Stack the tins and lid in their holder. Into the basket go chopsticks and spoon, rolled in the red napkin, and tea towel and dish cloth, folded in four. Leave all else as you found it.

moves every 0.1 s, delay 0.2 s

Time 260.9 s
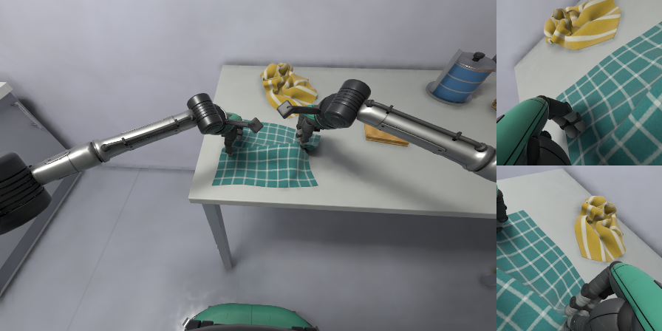C551 R538604354498600501497499600000t515541625i524551626m506549626r490543556l478542551e604556272 L489616361502600501475502403052t515487624i524420626m506420625r490460566l478461560e412563287 E503546

Lt500495500i500505500m500505500
hold
Li500505500m500505500
Lt501496500i500506500m500505500
Lt501496500i500506500m500505500
Lt501496500i500506500m500505500
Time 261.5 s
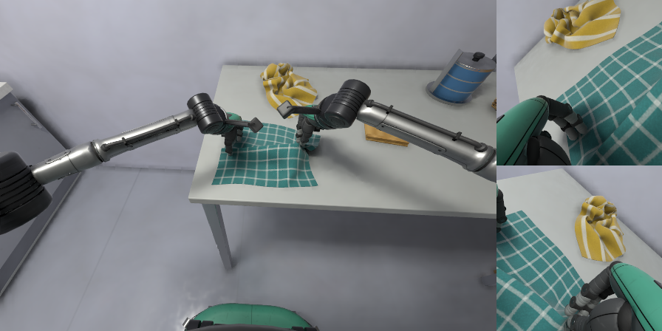C551 R538604354498600501497499600000t515541625i524551626m506549626r490543556l478542551e604556272 L489616361502600501475502403044t514484624i524425626m507425625r490460566l478461560e412563287 E503546

Lt500496500i500506500m500505500
Rt502521492 Lt500495500i500506500m500505500
Li500506500m500505500
Lt501495500i500507499m500505500
Lt501495500i500507499m500505500
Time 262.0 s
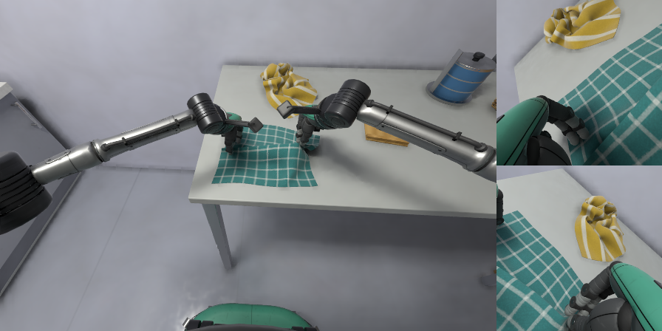C551 R538604354498600501497499600000t515541625i524551626m506549626r490543556l478542551e604556272 L489616361502600501475502403032t514480624i524434626m506433625r490460566l478461560e412563287 E503546

Li500506500m500505500
Lt500495500i500504500m500505500
Lt500495500i500505500m500505500
Lt500494500i500505500m500505500
Lt500494500i500505500m500505500
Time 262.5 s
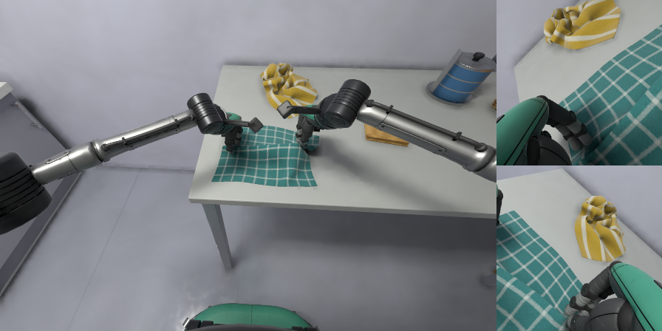C551 R538604354498600501497499600000t515541625i524551626m506549626r490543556l478542551e604556272 L489616361502600501475502403019t515476624i524443625m506441625r490460566l478461560e412563287 E503546

Lt500494500i499506500m500505500
Lt500494500i499506499m500505500
Lt501494500i500506499m500505500
Lt501493500i500504499m500505500
Lt501492500m500504500
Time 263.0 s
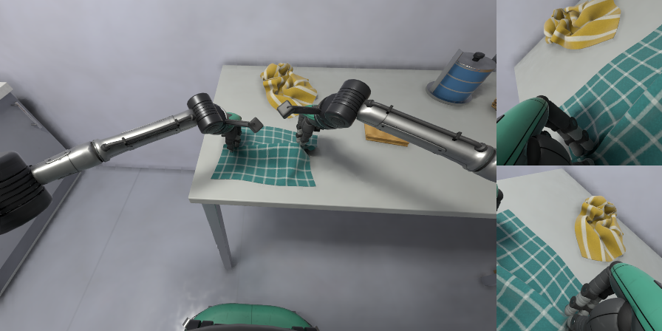C551 R538604354498600501497499600000t515541625i524551626m506549626r490543556l478542551e604556272 L489616361502600501475502403005t514470625i524450626m507449625r490460566l478461560e412563287 E503546

Lt501492498i499503499m499503499
Lt501485496i498506498m499507497r500500498l501500498
Lt502479493i496509497m499510495r500500497
Lt502478492i496509496l501500497
Lr500500497l501500497
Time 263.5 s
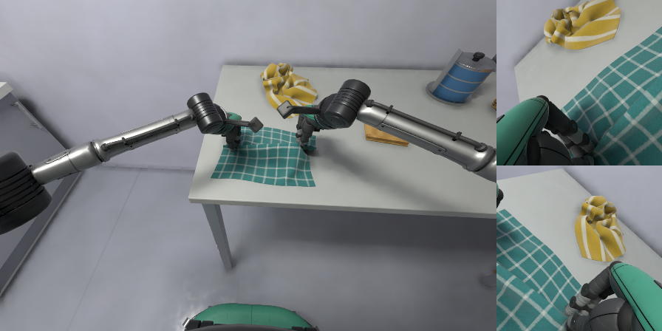C551 R537604354498600501497499600000t515541625i524551626m506549626r490543556l478542551e604556272 L489616361502600501475502403000t515467625i525452625m507452626r490459565l479461559e412563287 E503546

Lm497509495r500500497
Ll500500498
Lr499500497l500500498
Ll500500498
Lr500499497l500499498
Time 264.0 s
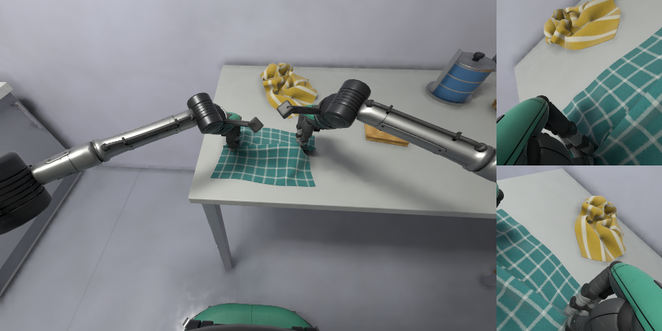C551 R537604354498600501497499600000t515541625i524551626m506549626r490543556l478542551e603556272 L489616361502600502475502403000t514467625i523454624m505453626r491460560l479461555e412563287 E503546

Lr500499498l500499498
hold
Lr500499499l500499499
Ll500499499
Lr500499499
Lr499499499l500499499
Lr499499499
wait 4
R500499500 L498498499
